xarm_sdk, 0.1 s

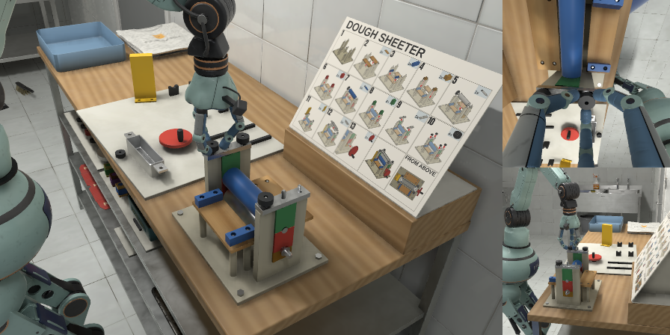R 365 -306 205, 0 1 -100, -90 44 1, 26, tips 0 -20 146, 18 10 146, -19 10 146. Base. Camera 13 -978 660, 46 69 -56, 84 -54 2
arm.set_servo_cartesian([364.7, -305.6, 204.6, 179.6, 0.4, -116.3])
arm.set_gripper_position(155)
arm.move_thumb(0.0, -20.3, 145.8)
arm.move_index(18.0, 10.0, 145.9)
arm.move_middle(-19.3, 10.5, 146.3)
base.move(0.0, 0.0, 0.0)

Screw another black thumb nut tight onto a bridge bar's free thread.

arm.set_servo_cartesian([364.2, -305.6, 212.0, 179.6, 0.3, -90.2])
arm.set_gripper_position(159)
arm.move_thumb(0.0, -21.4, 145.8)
arm.move_index(18.5, 10.6, 145.9)
arm.move_middle(-18.8, 10.2, 146.1)
